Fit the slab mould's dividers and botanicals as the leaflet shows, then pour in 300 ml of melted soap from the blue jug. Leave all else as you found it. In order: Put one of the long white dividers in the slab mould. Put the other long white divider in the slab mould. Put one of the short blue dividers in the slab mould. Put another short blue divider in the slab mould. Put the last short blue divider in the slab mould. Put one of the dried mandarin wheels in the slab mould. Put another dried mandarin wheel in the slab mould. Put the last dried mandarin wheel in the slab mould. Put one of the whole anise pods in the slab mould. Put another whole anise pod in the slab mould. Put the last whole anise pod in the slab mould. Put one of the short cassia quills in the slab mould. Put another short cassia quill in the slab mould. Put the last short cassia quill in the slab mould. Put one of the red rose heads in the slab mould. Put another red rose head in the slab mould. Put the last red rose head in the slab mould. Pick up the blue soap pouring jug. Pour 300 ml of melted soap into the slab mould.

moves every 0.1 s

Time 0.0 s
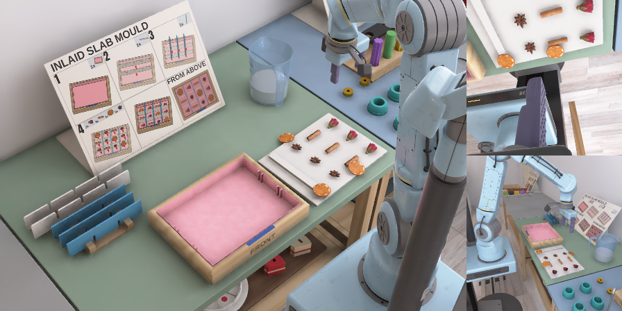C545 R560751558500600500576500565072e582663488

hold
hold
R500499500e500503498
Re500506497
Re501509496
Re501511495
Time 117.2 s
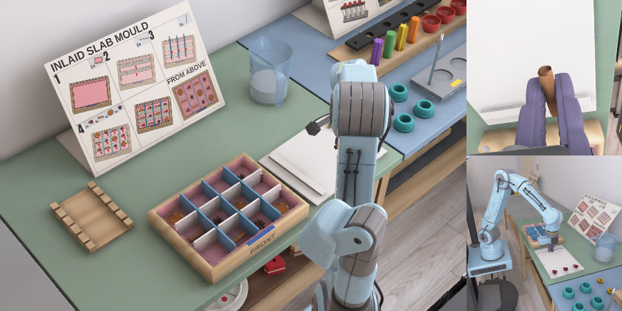C545 R563789544500600500566500425009e554698473

R450498484
R450500484
R450500485
R450500485500500500500
R450500485
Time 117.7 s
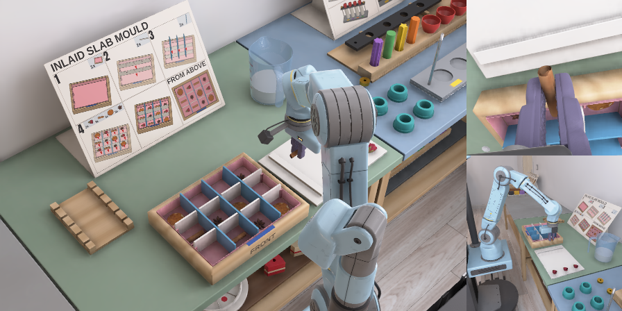C545 R536789535500600500566500425009e546696466

R450500484
R450501485
R451500485500501500500
R450500485e488501499
R451500485
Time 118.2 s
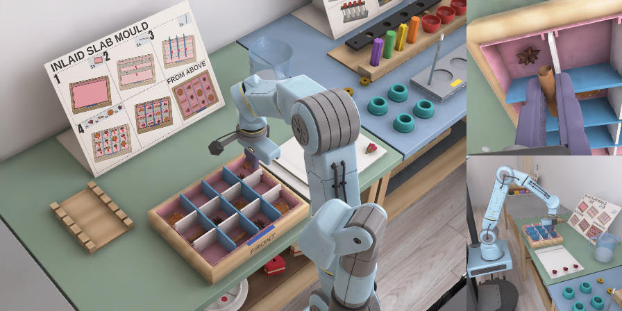C545 R508789527501600500565500424009e538696463

R454501486
R464504489
R479507494
R491505498
R497501499500500501500
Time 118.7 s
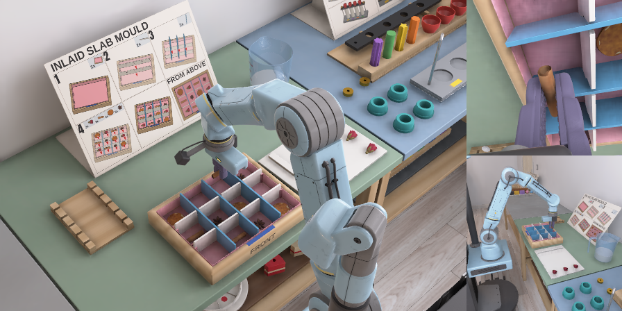C545 R492791522501600500565500424009e532697464

R500500500
hold
R501502500
R501508499
R501517498
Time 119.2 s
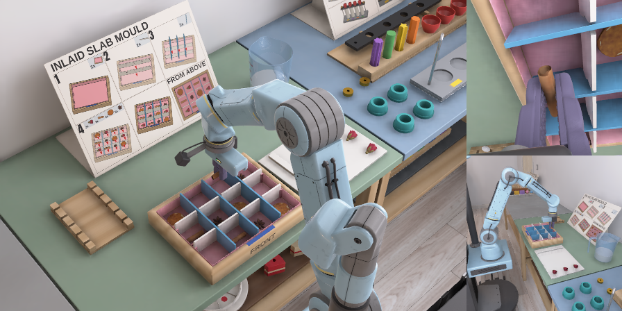C545 R492791522500600500565500424009e532697465

R500525499
R500529500
R500523500
R500514500500500500504
R500506500
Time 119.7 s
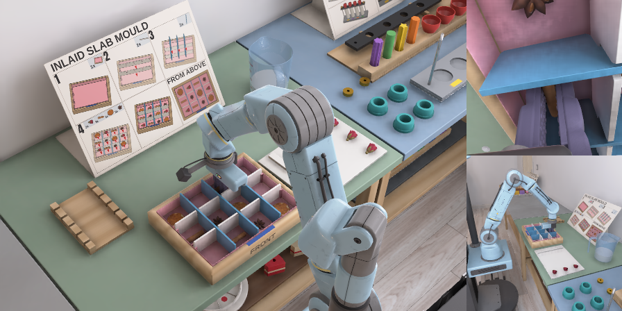C545 R492804522500600500565500424011e528700470

hold
hold
R500491500
R500480500
R501467501
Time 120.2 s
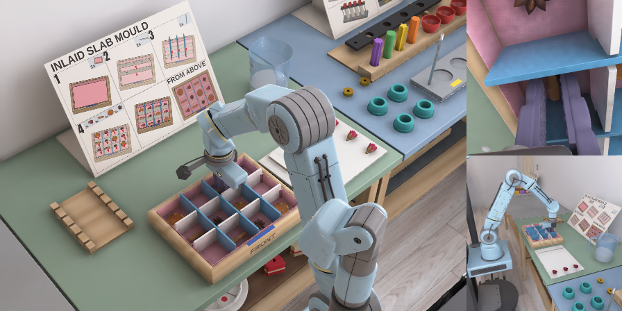C545 R492802522500600500565500424013e529699468

R505459504
R518469516
R531485529500500500522
R537496536500501500500
R538499537
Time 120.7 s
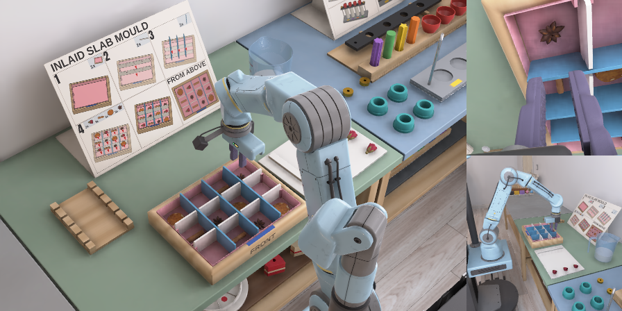C545 R504788532500600500565500424025e535698467

R540501538
R540501538500501500500
R539501537
R540501538e514512525
R540501538500501499500e515513526
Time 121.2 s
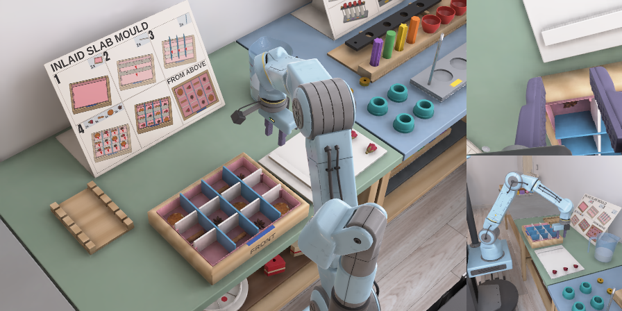C545 R526788553500600500564500423035e541703480

R539500537
R539501537500501500500
R539501537
R539501537501501500500
R536502535
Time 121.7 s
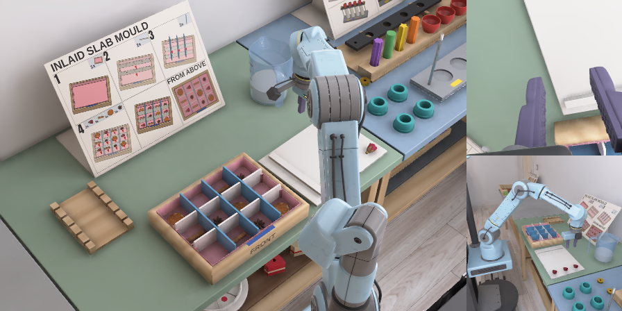C545 R547788574500600500562500422035e549713496

R529503527
R520503518500501500500
R509501509
hold
R500500500
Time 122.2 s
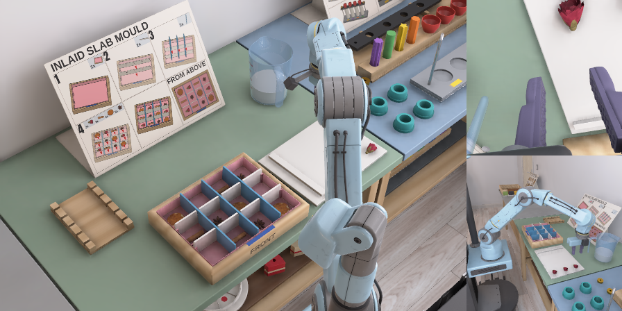C545 R556789582500600500562500421035e553719503

hold
R501501500
R505506501500499500500
R510513502500498500500
R517522503500498500500
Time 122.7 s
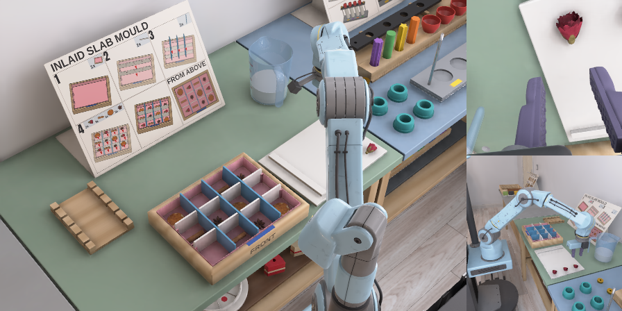C545 R560793583500600500563500422035e554720504

R521528503500497500500
R516529502
R508525500
R504518498
R503510498
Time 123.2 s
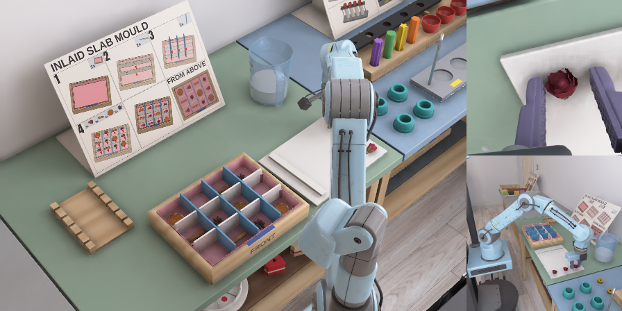C545 R566806583500600500565500424035e557724508

R502504498
hold
hold
R500500500500500500483
hold
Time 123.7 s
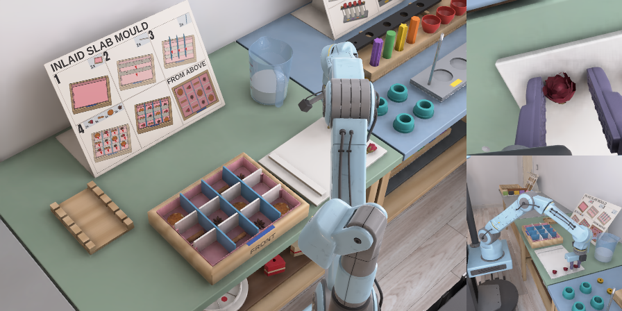C545 R566807583500600500565500424028e558724508

hold
hold
hold
hold
R500492500500500500494
R499481499
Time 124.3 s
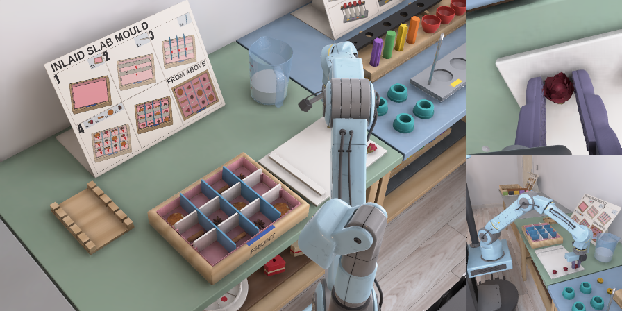C545 R566806583500600500565500424022e558724507

R497467495
R493460489
R484467478
R475480467
R471491460e490471465
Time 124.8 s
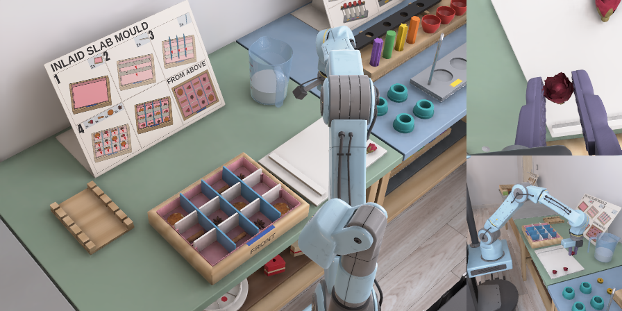C545 R559789574500600500565500424022e554713496

R470497458e491474466
R470500459
R468500458
R469500458
R469500458
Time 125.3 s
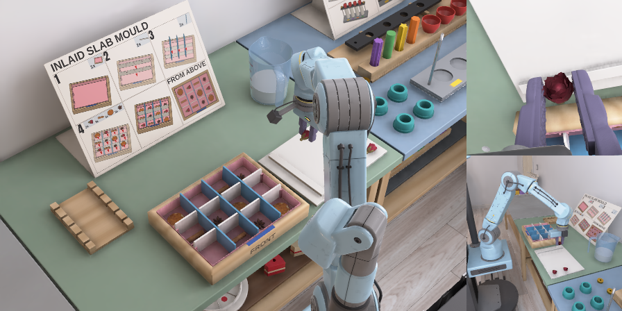C545 R542789550500600500565500424022e548700477

R470500458
R470500457
R469500457
R470500459
R469500459
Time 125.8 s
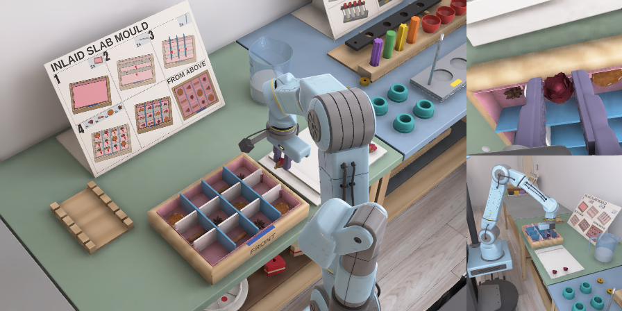C545 R526789527500600500565500424022e545694460

R470500459
R469500458500499500500
R469500458
R469500458
R470500458
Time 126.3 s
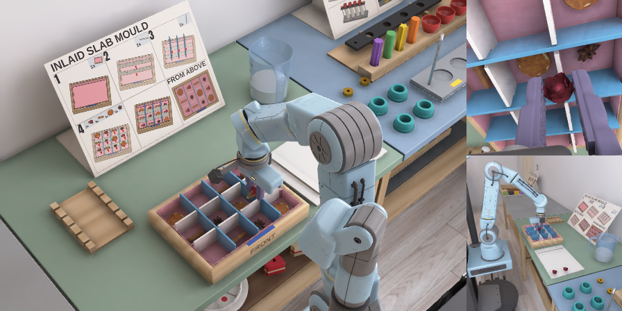C545 R509789504500600501565500424022e544690447

R469500457
R469500458
R470500459
R472501462
R479504472
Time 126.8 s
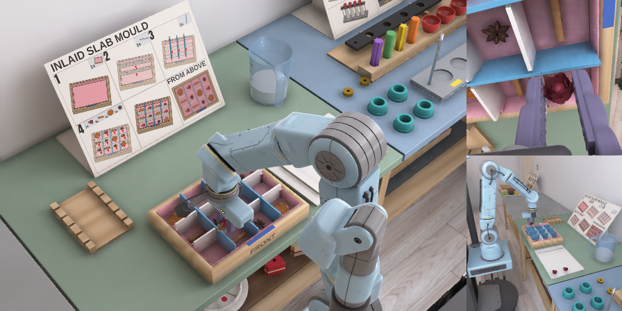C545 R493789481500600501565500424022e544689440

R487507483
R495505493
hold
hold
hold
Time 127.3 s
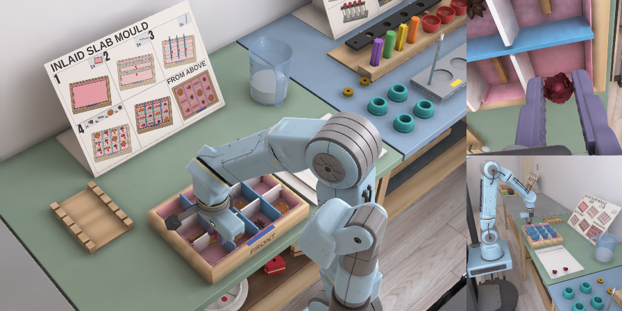C545 R489791477500600500565500424022e543690440

R500509501
R499518501
R499526501
R500528500
R500523500
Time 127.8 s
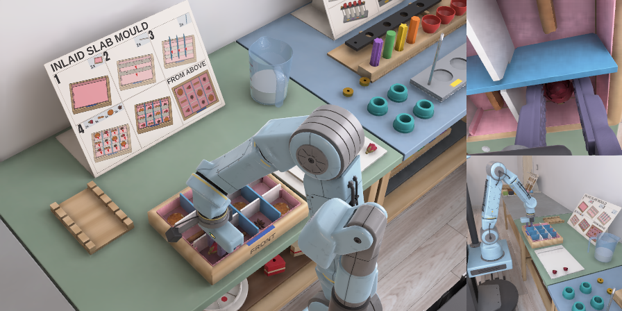C545 R489802477500600500565500424022e537691446

R500515500500501500510
R501506500500501500504
hold
hold
hold
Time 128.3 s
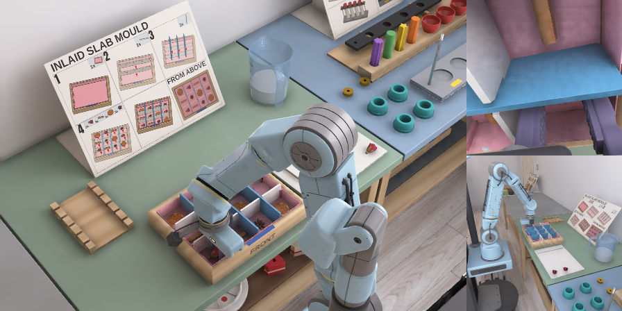C545 R489805477500600500565500424026e535692448

hold
hold
R499491500
R500481500
R501468501
R504461504
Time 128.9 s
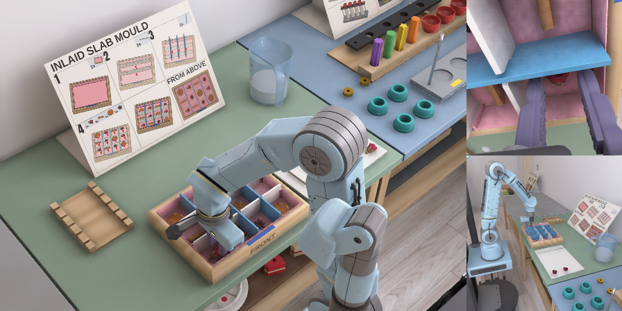C545 R489797477500600500565500424026e539690443

R516469514
R529484527500500500509
R537494534
R540498536500501500500
R540500536
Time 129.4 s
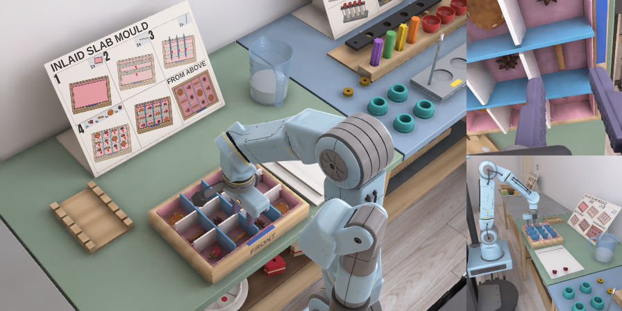C545 R505788491500600500564500423035e547689439

R539501536
R539501536
R539501536500501499500
R540501537
R540500536
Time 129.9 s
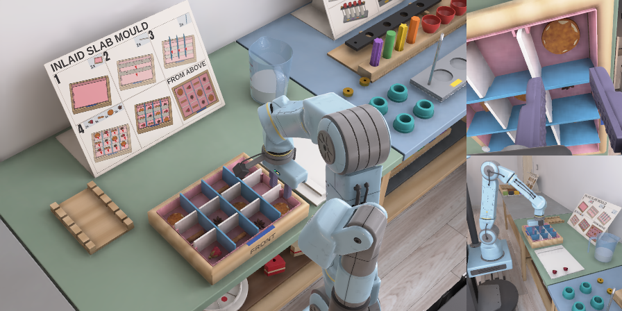C545 R526788511500600500564500423035e548690448

R539500535501501500500
R539501536
R539501536500501500500e507507527
R538500536
R540500536
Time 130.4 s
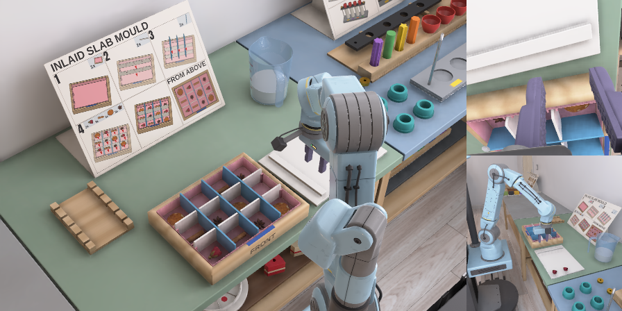C545 R548788531499600500563500422035e550694462

R538500535501501499500
R539500536
R538501536500501500500
R539502535
R537502533
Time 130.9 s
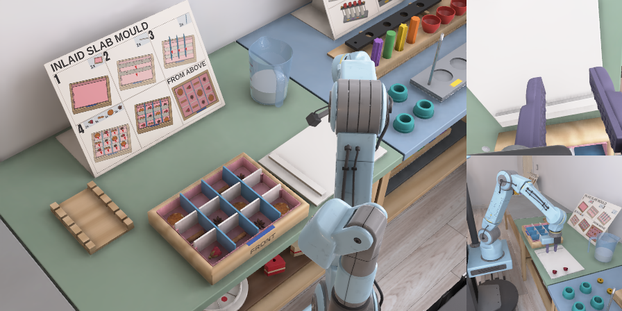C545 R567788549500600500562500421035e555701479

R528502526
R519503517
R509501508
hold
R499500500
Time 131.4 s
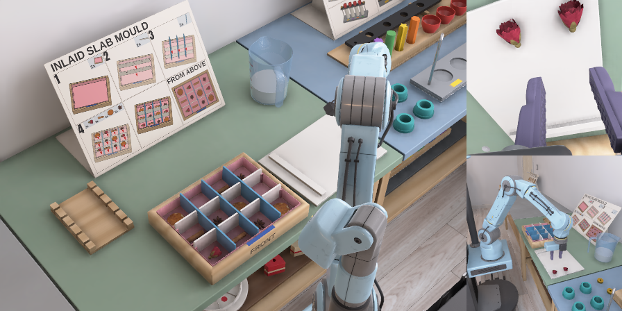C545 R578789559500600500562500421035e559705486

hold
hold
R500500500
R503503501
R508509501
R514518502500498500500
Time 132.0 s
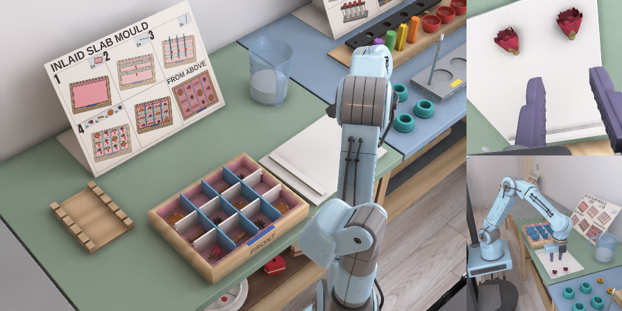C545 R580792559500600500562500421035e560706487

R519526503500496500500
R518529503500497500500
R512528501
R505521499
R503514497
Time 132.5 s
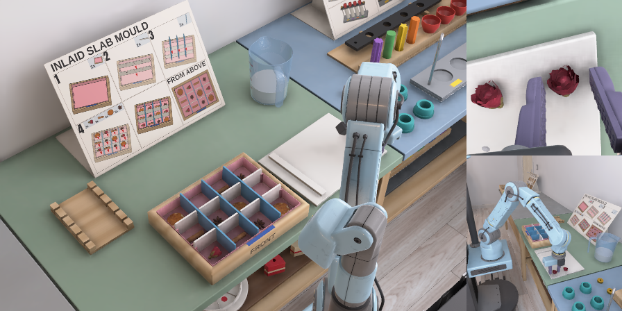C545 R587806560500600500565500424035e564711494

R503507497
hold
hold
R500500500500500500483
hold
